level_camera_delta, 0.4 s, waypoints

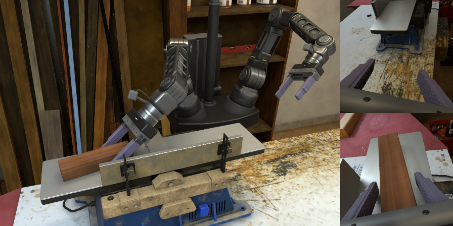R -176 505 668, -70 61 -37, -47 0 88, 72. L 437 465 977, -64 55 -53, -41 34 85, 84. Camera 730, 0 48 88, 100 1 0

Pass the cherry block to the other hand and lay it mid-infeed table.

R525453520500496500509 L500500500
